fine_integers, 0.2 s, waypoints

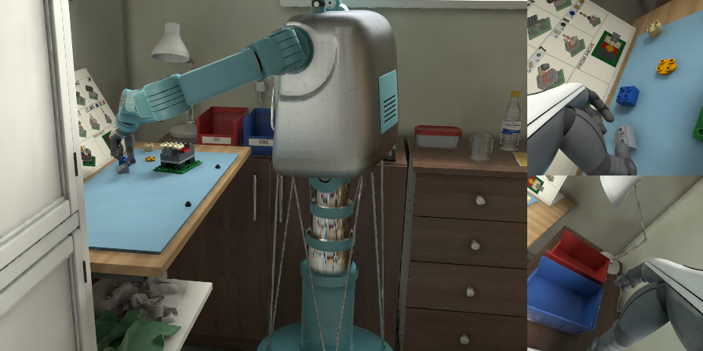R 300 -468 284, 0 0 -100, 100 0 0, 96, tips 15 -12 123, 21 106 124, 4 106 125. L 562 237 34, -1 1 -100, -92 39 1, 22, tips 17 -21 107, 17 -73 108, 7 -43 74. Base. Camera -590 1696 557, 41 -86 -29, -90 -43 0
30002,-46750,28420,-22213,-22215,-5,9600,1504,-1203,12307,2121,10563,12425,405,10632,12533,56203,23695,3355,17327,-26192,-193,2239,1689,-2082,10651,1687,-7317,10809,659,-4325,7431,0,0,0

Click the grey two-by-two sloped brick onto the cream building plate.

30013,-46767,28416,-22214,-22215,1,9600,1500,-1198,12309,2123,10560,12426,403,10630,12534,56240,23893,3155,14044,-28182,-108,2243,1691,-2051,10621,1689,-7328,10804,660,-4329,7449,-2,4,0
